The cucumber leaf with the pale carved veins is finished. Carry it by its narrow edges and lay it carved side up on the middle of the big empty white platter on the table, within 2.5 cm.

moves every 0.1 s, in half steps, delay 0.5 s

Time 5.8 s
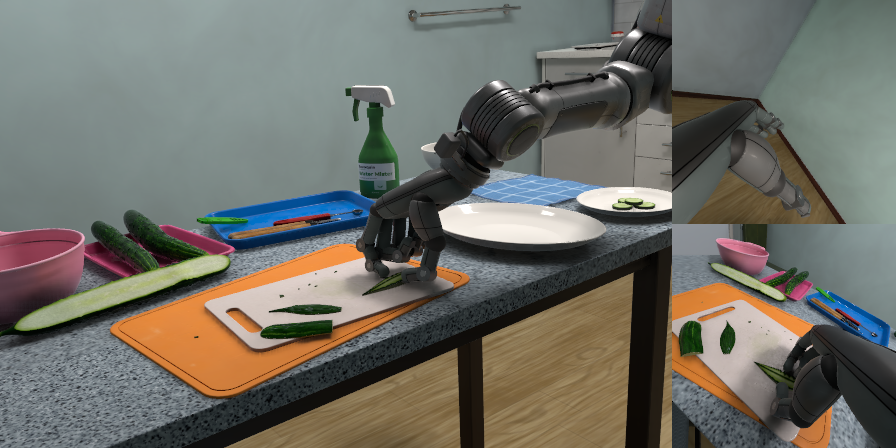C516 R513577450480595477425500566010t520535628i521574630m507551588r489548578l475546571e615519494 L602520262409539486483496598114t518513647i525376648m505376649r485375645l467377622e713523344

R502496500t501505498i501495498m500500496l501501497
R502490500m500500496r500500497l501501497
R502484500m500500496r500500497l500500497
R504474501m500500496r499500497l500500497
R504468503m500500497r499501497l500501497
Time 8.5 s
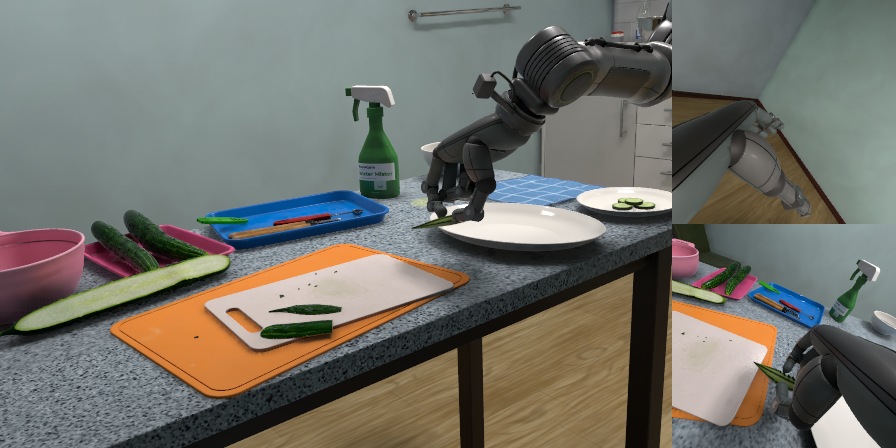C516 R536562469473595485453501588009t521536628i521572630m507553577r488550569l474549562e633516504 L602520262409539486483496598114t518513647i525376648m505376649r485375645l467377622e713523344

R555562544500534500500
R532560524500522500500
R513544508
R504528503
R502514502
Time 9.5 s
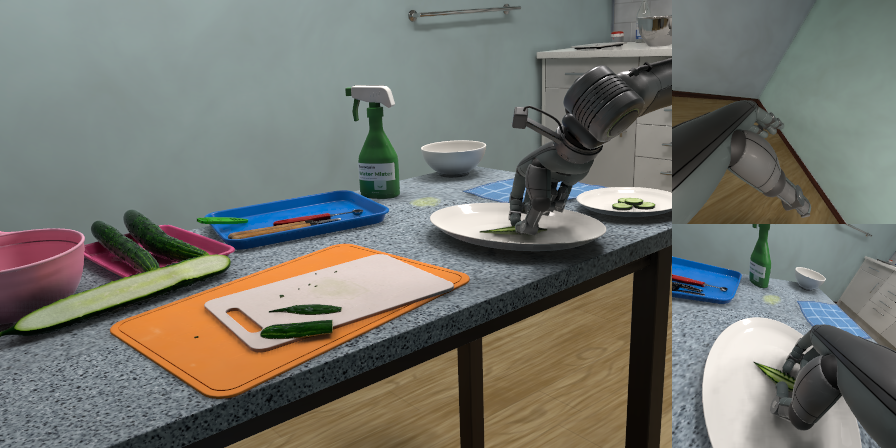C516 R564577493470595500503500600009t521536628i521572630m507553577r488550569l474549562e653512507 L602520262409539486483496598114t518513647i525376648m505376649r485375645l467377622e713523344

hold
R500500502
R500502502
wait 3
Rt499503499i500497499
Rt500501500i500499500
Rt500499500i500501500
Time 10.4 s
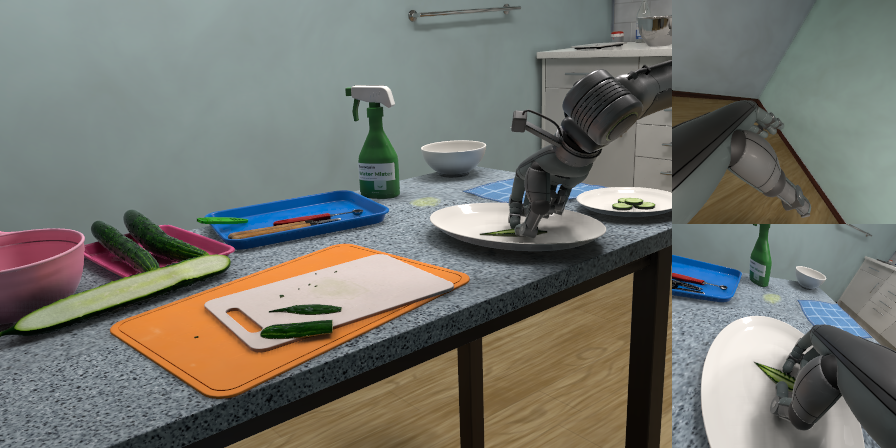C516 R564577493470595500503500600009t521536628i521571630m507553577r488550569l474549562e653512507 L602520262409539486483496598114t518513647i525376648m505376649r485375645l467377622e713523344

hold
Rt500499500i500501500
Rt500498500i500502500
Rt500496500i500504500
Ri499507500m500499503r500499502l500499502
Ri499505500m500499507r500497504
Rt499501500m500499508r500497505l501497504
R502496500t499500500i499502500m500500507r500498504l501498504
R502490500t499496500i499505500l500500502
R502478500t500499500i500501500m500500502r500500502l500500502
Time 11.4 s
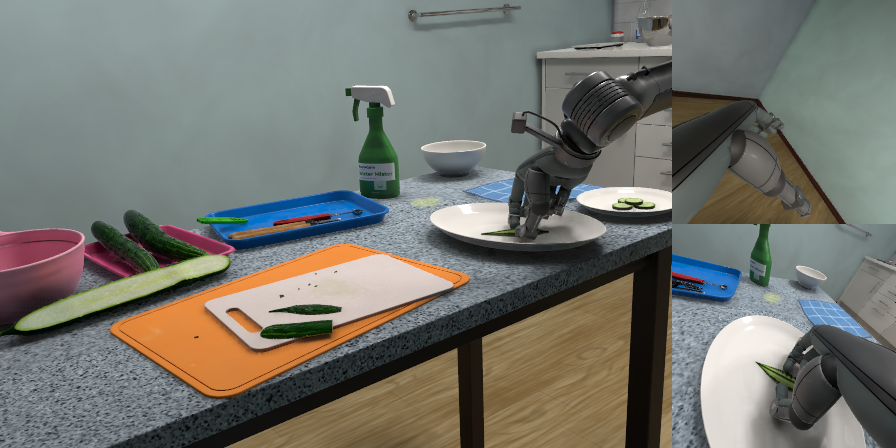C516 R564578493470595500503500600014t521532628i521575630m507553577r488550569l474549562e653512507 L602520262409539486483496598114t518513647i525376648m505376649r485375645l467377622e713523344

R506454501t500497500i500503499m500500501r500500502l500500502
R512428500t499495500i499505499m500500501r500500502l501499503
R518410501t498491504i498509504r500501502l501500502
R522402500t496490510i498509509
R522408502t497490514i499507513r500501501l500500501
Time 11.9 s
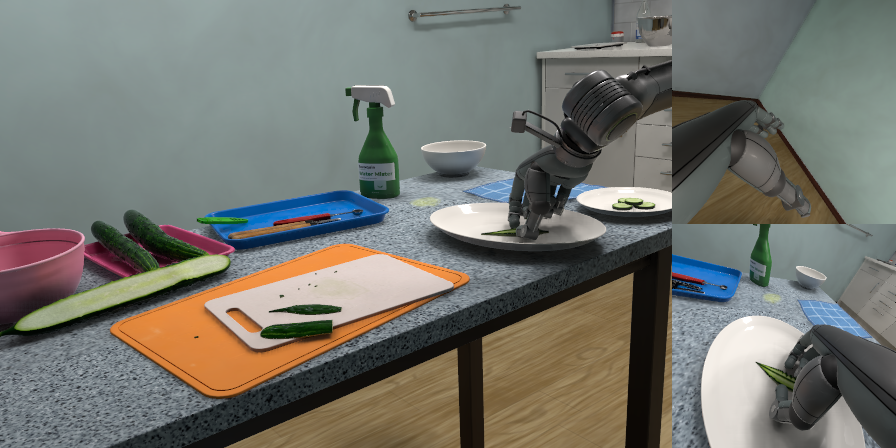C516 R564577493470595500502500600020t520529628i520582630m507552587r488547575l474547567e653512507 L602520262409539486483496598114t518513647i525376648m505376649r485375645l467377622e713523344

R520420500t500492514i500507514
R516440501t502494509
R514460500t503497504i500505504
R508478501
Rt500498501
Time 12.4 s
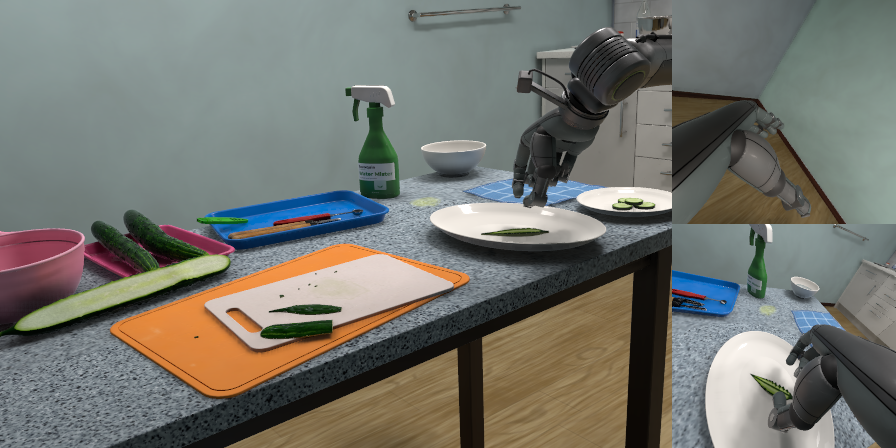C516 R566562493470595500503501600034t518520633i518591635m507552588r488547578l475546570e654510511 L602520262409539486483496598114t518513647i525376648m505376649r485375645l467377622e713523344

hold
R502500500t499498500i500501500
hold
hold
hold
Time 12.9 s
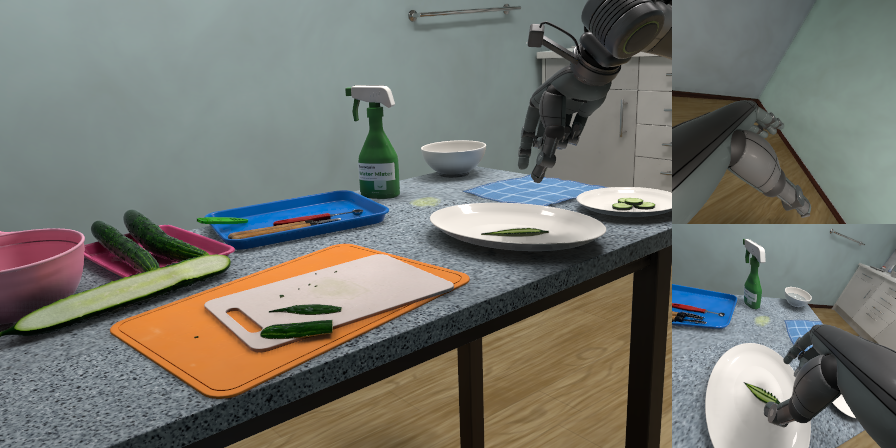C516 R570550493470595500503501600048t519511648i518601649m507552588r488548578l475546571e655508513 L602520262409539486483496598114t518513647i525376648m505376649r485375645l467377622e713523344

hold
hold
hold
hold
hold
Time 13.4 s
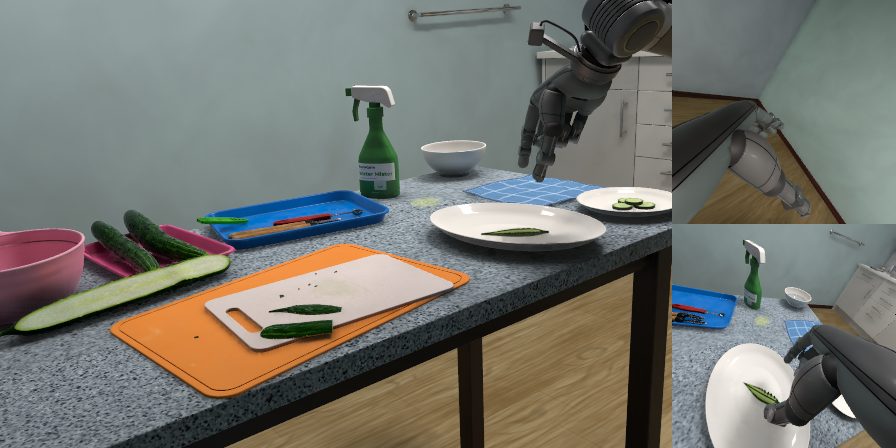C516 R570550493470595500503500600051t518509648i518602649m507552588r488548578l475546571e655508513 L602520262409539486483496598114t518513647i525376648m505376649r485375645l467377622e713523344

hold
hold
hold
hold
hold
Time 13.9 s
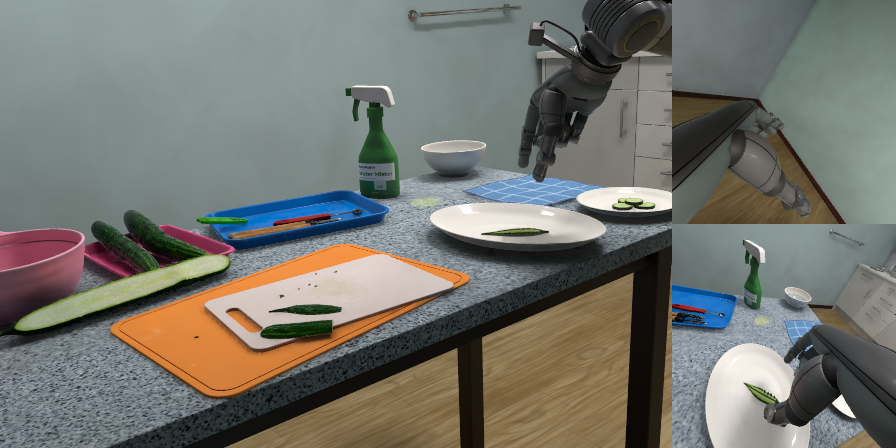C516 R570550493470595500503500600051t518508648i518602649m507552588r488548578l475546571e655508513 L602520262409539486483496598114t518513647i525376648m505376649r485375645l467377622e713523344

done
